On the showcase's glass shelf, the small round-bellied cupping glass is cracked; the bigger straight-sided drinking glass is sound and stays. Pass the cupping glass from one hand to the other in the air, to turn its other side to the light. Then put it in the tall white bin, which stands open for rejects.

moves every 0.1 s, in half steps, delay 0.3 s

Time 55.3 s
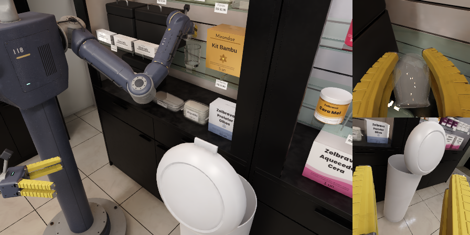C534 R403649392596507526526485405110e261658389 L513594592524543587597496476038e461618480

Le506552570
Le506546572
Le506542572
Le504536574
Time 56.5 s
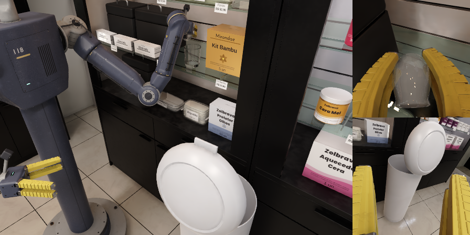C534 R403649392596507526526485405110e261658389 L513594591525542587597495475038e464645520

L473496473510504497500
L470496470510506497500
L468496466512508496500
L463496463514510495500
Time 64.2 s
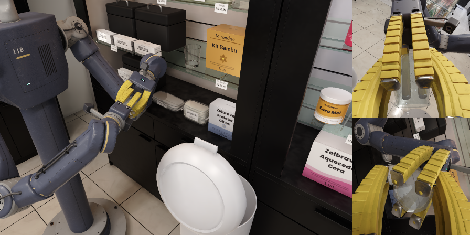C534 R455614445516514598547412505073e374651373 L453613433464529411413455521038e442667523

R500500500500500500460
hold
hold
hold
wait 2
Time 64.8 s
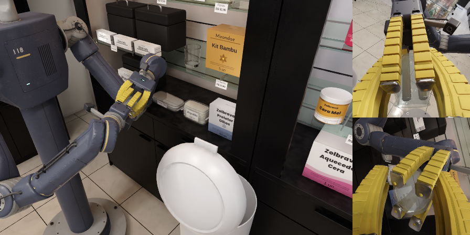C534 R455614445516514598547412505073e374652373 L453614433464529411413455521038e442667523

hold
hold
hold
hold
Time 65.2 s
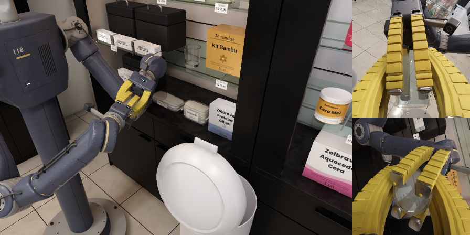C534 R455614445516514598547412505040e374652373 L453614433464529411413455521038e442667523

R500502500500500500490 L502498499500500500540
L502498499500500500540
L500498500500500500540
L500500500500500500540
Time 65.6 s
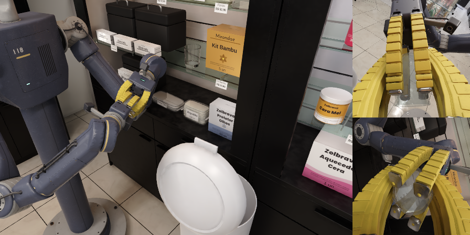C534 R455614445516514598547412505038e374651373 L453614433464529411413455520037e441667523

L500500500500500500530
hold
hold
hold
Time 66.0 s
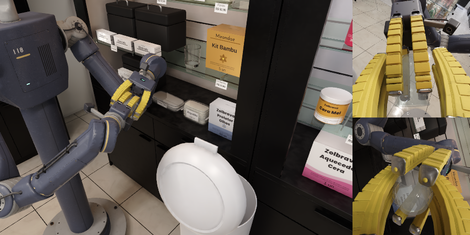C534 R455614445516514598547412505038e374651373 L453613433464529411413455520075e442667523

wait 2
L503498508
L507494520
L513488535
L519482546
L524474550496498501500e521490539
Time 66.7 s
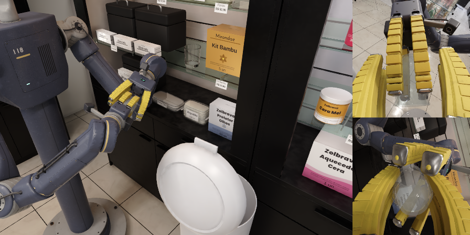C534 R455614445516514598547412505038e374651373 L453613434464529411413455520086e443666525

R504504502498502501500 L524462547492496503500e514492527
R512512503497506502500 L522450531485494503500
R522524506495510504500 L521440515481490504500
R533536508492516506500 L517440503479490505500
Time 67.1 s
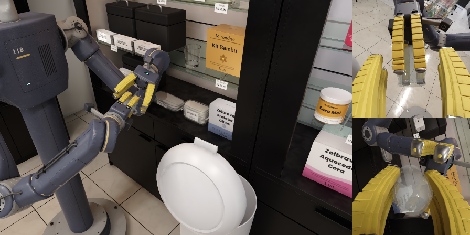C534 R455614445516514598547412505038e374651373 L457610442465528411413455520086e446665531

R544548510489524508500 L512446496479490505500e491502460
R555558514485530511500 L509460496484492505500e487504462
R561566515484534512500 L505474496490494503500
R566570516484534512500e506522535 L504486499
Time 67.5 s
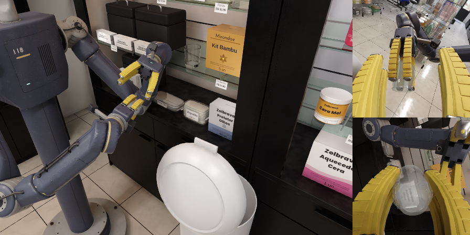C534 R460619446522518596549413505038e374652375 L461598446470516406413455520086e447664530

R565570514484534512500e509522540
R561568512484536512500e509520540
R559566509482536513500e510518537
R554566506482536513500e510516537
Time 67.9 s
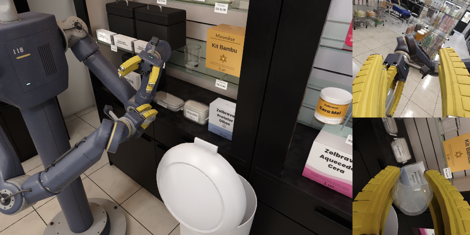C534 R472632449540530587557418502038e375656380 L462592446473508404413455520086e446664525

R550564501482536513500e510516537
R542562494484536512500e507516537
R539560489482534513500e507514537
R535558487482534513500
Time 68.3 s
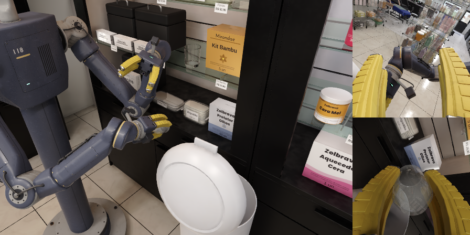C534 R485647451557545569565424496038e378660390 L463592445473508404413455520086e446664525

R534556485482536513500
R534558485481536511500
R534558485481534511500
R532558486484534512500
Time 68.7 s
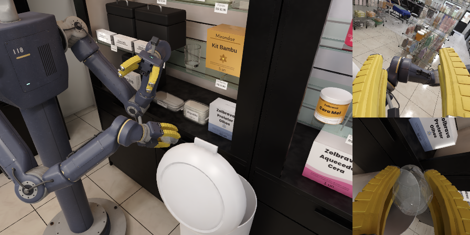C534 R492658449565556551569429489038e379662396 L462592445473508404413455520086e446664525

R532558486484536512500
R533558481482536513500
R535558477482534513500 L500500500
R536560468482534513500
